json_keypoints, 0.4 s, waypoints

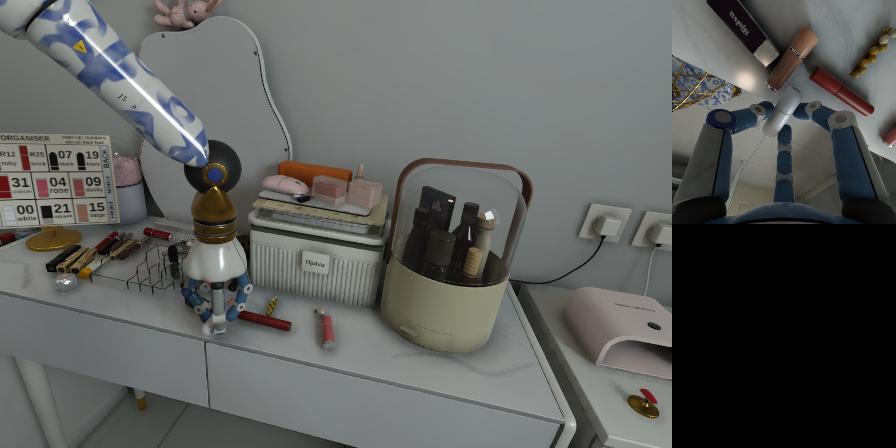R 554 -139 40, -1 0 -100, 59 -80 0, 24, tips 0 -21 147, 16 10 146, -16 10 146. Base. Camera 370 -594 419, 63 67 -39, 75 -65 9
{"arm": {"points": [555.5, -139.4, 159.8, 541.5, -121.9, 39.9, 567.5, -157.1, 39.7], "thumb": [0.0, -21.5, 146.8], "index": [15.9, 10.2, 145.8], "middle": [-16.4, 10.4, 146.1]}, "base": [0.0, 0.0, 0.000]}

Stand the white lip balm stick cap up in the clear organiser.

{"arm": {"points": [556.0, -139.7, 157.3, 546.9, -128.6, 37.3, 564.0, -151.7, 37.3], "thumb": [0.0, -14.8, 144.3], "index": [15.8, 5.3, 144.8], "middle": [-15.0, 4.6, 144.8]}, "base": [0.0, 0.2, 0.000]}
